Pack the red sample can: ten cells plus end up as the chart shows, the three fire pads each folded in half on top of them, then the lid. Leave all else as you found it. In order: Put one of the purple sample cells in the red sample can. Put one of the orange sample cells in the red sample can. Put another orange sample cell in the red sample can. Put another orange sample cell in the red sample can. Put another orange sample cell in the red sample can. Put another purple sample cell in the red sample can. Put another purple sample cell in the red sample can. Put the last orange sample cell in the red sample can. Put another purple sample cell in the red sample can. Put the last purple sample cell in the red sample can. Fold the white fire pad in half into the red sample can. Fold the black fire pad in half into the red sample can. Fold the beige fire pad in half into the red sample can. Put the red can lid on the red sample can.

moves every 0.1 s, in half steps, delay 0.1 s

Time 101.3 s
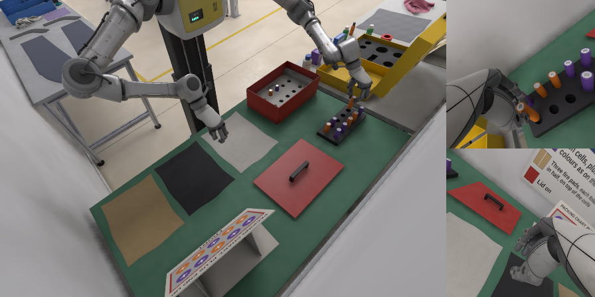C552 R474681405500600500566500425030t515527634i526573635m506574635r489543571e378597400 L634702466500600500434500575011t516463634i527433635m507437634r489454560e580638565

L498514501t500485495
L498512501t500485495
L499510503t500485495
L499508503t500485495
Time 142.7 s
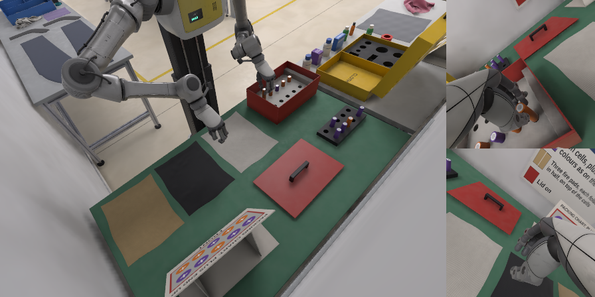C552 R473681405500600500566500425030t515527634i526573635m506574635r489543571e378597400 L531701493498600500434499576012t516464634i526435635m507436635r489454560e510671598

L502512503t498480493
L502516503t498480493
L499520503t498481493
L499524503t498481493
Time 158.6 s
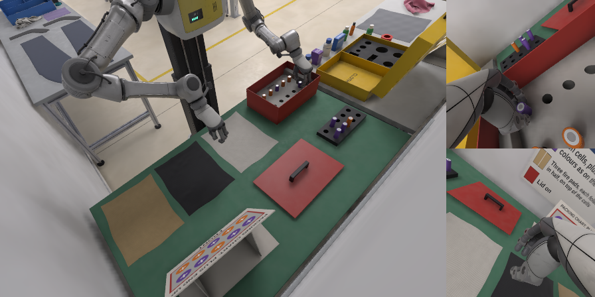C552 R474681405500600500566500425030t515527634i526573635m506574635r489543571e378597400 L582710513501600499434502575018t516466633i526430635m506433634r489453560e524663611

hold
Li500501500
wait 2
L499488503t500501500m500498500r500502505
L499476503t500502501m500498501
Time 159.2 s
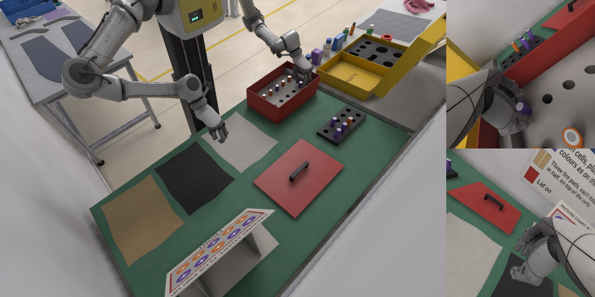C552 R474681405500600500566500425030t515527634i526573635m506574635r489543571e378597400 L582710513501600499434502575022t516468633i526428635m506430634r489453560e524663611

L498460501r500501506
L499444498r500501505
L502426495
L505416488i500499500r500501503
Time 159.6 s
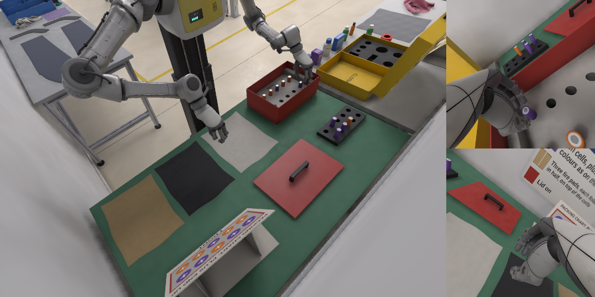C552 R474681405500600500566500425030t515527634i526573635m506574635r489543571e378597400 L582700513501600498434502575025t515470634i526429635m506428635r489455568e529662612

L513424463t500501500r500501502
L523442436r500501502
L529468417m500499500
L531488409
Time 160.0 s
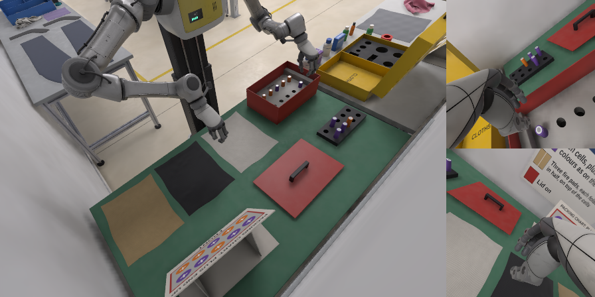C552 R474681405500600500566500425030t515527634i526573635m506574635r489543571e378597400 L586686503501600498434502575026t515471634i526428635m506428635r489457571e540663599

L532496406
L533496408500500500500
L530496407500500500500
L532498406500500500500
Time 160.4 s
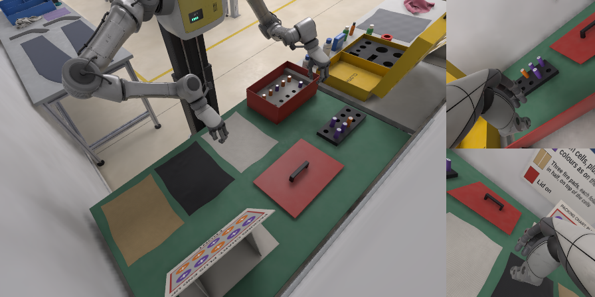C552 R474681405500600500566500425030t515527634i526573635m506574635r489543571e378597400 L592685485501600499434501575027t515471634i526428635m507427635r489457571e548664584

L532498406
L533498408
L533500408e530476412
L531504409500500500500
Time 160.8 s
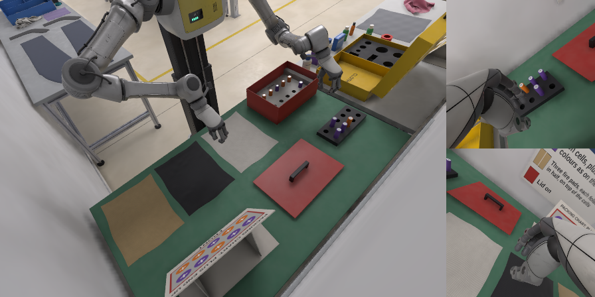C552 R474681405500600500566500425030t515527634i526573635m506574635r489543571e378597400 L599685465500600500434500575027t515471634i526428635m507427635r489457571e555661563

L529522414
L526542425
L516562452
L509574476
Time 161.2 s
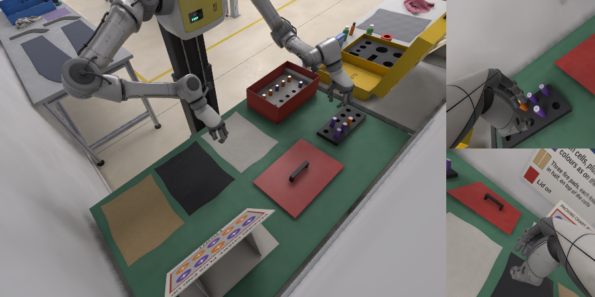C552 R474681405500600500566500425030t515527634i526573635m506574635r489543571e378597400 L606690446499600501434498576027t515471634i526428635m507427635r489457571e558656546

L503568494
L499552503
L498540505
L500532504
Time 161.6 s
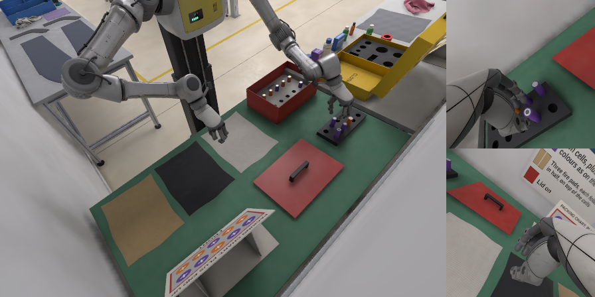C552 R473681405500600500566500425030t515527634i526573635m506574635r489543571e378597400 L607703442500600501434499575027t515471634i526427635m507427635r489457571e555657542

L499526503
L499520503
L499510503
L499502503
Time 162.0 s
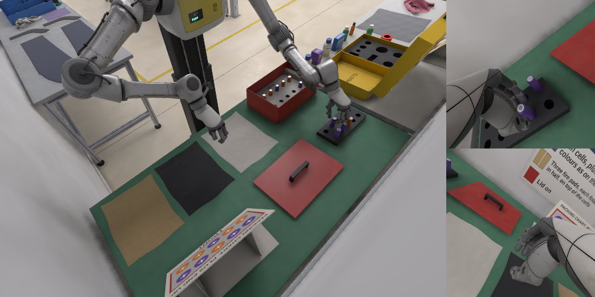C552 R473681405500600500566500425030t515527634i526573635m506574635r489543571e378597400 L607710442500600501434499575027t515471634i526427635m507427635r489457571e554658542

hold
hold
Lt501496500i500503500m500504500
Lt501495500i500505500m500505500
